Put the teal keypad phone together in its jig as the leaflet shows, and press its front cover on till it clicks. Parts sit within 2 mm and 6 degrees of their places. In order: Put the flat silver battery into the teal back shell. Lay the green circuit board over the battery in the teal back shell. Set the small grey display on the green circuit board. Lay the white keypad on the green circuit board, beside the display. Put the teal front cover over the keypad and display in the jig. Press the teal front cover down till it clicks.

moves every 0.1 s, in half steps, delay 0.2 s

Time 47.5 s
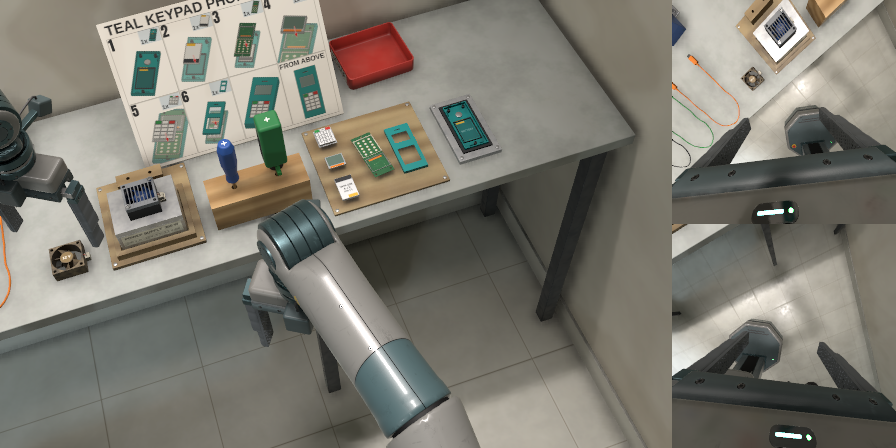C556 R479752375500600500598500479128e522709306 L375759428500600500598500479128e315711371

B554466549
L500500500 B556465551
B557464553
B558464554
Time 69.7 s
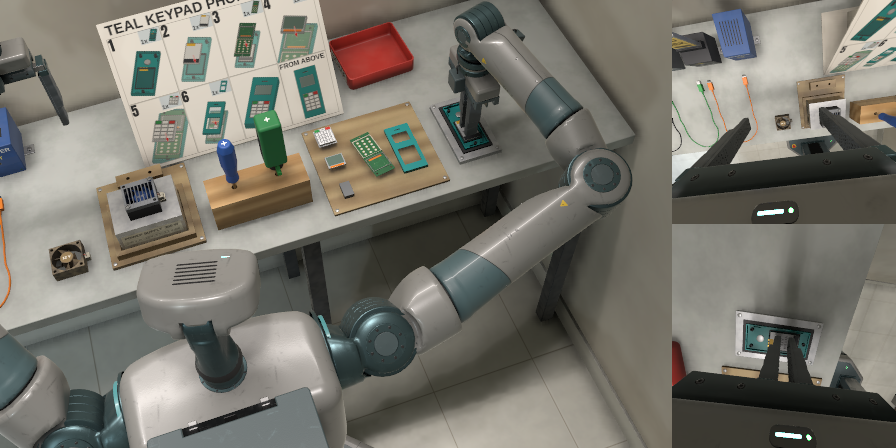C556 R547817519500600500531500405013e589773448 L351759478500600500595500531128e328711398

R425452478500560500537
R401450468500580500500
R386464464500592500500e465450531
R381476463500598500500
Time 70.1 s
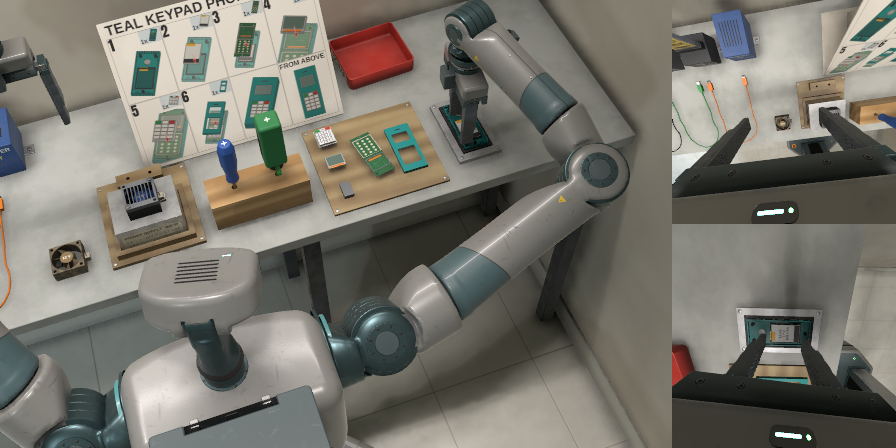C556 R539813517500600500509500400067e586769451 L352759478500600500595500531128e328711398

R379486464501600502500
R379494464501600502500
R382504465501600502500e452454536
R388512465499594502500e452456535
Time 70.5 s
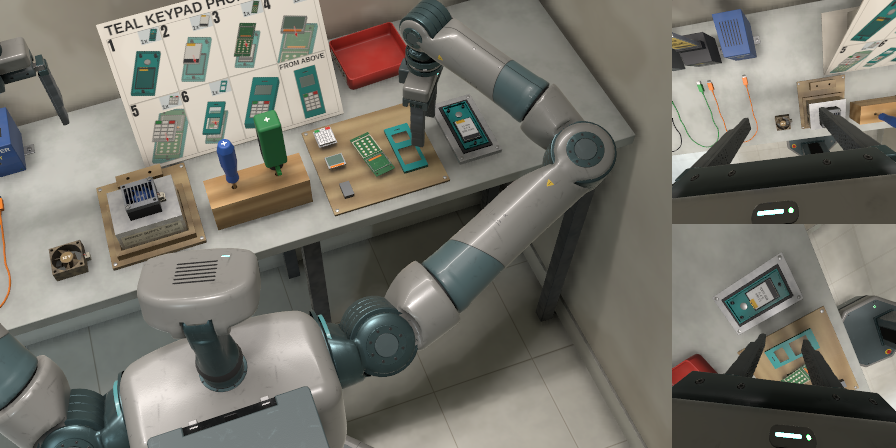C556 R519809511501600501454501411067e579761457 L351759478500600500595500531128e328711398

R411520471499576502500
R436526481501552502500
R465522487501530502500
hold
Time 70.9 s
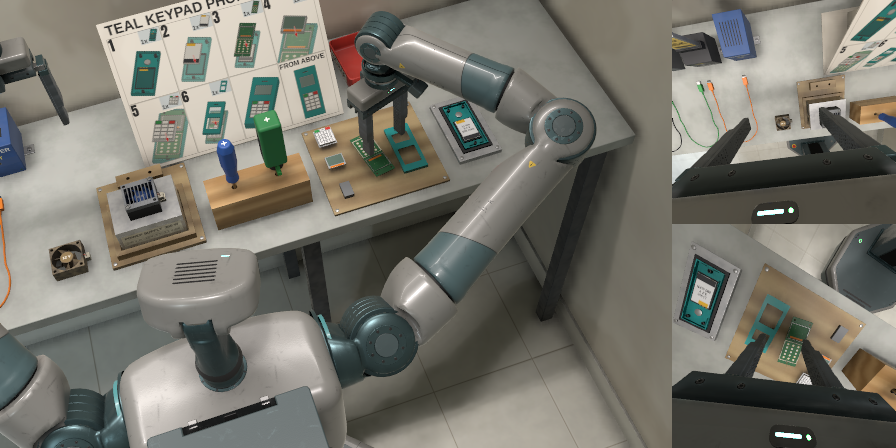C556 R502811506501600500416501445067e572755462 L351759478500600500595500531128e328711398

hold
hold
hold
R498510501500498500488
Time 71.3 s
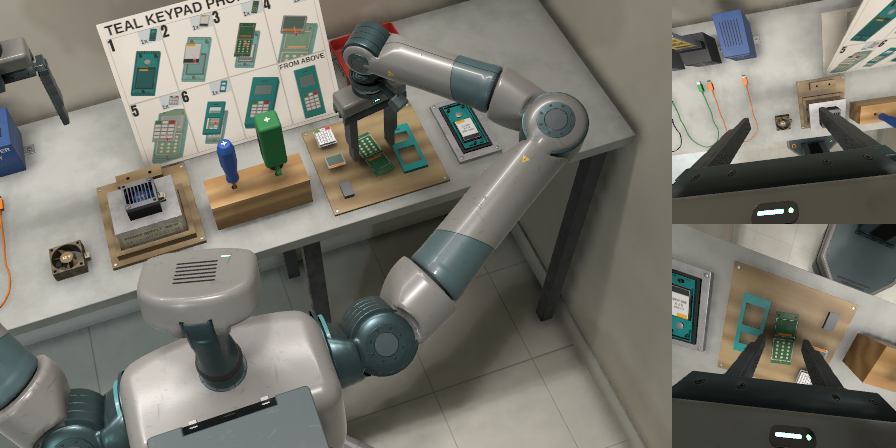C556 R499814505500600500412500453067e572755462 L351759478500600500595500531128e328711398

R498522501
R498524501
R500518500
hold
